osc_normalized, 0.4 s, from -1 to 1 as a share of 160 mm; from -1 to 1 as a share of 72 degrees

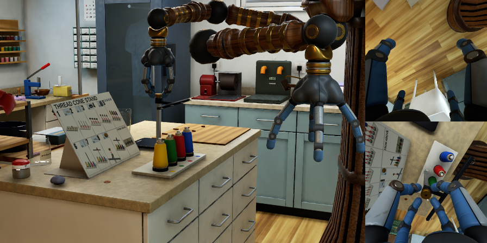R 699 128 1147, 0 0 -100, -83 56 0, 41, tips 0 -30 179, 30 0 179, 0 30 179, -30 0 179. L 149 748 1098, 0 0 -100, 0 -100 0, 195, tips 0 110 179, 110 0 179, 0 -110 179, -110 0 179. Base. Camera 248 2052 1376, 18 -97 -17, -98 -18 0

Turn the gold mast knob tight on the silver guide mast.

[0.002, -0.006, -0.002, 0.000, -0.005, 0.587, 0.58, 0.000, 0.000, 0.000, 0.000, 0.000, 0.000, 0.000, 0.000, 0.000, 0.000, 0.000, 0.000, 0.000, 0.000, 0.000, 0.000, 0.000, 0.000, -1.00, 0.000, 0.000, 0.000, 0.000, 0.000, 0.000, 0.000, 0.000, 0.000, 0.000, 0.000, 0.000, 0.000, 0.000, 0.000]
